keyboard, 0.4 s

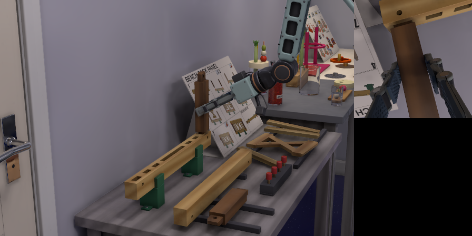R 82 473 1756, -79 49 38, -43 0 -90, 40. Base. Camera 1419, 0 28 96, 100 2 0

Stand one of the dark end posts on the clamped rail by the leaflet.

> d1 f15 s1 k1 x9
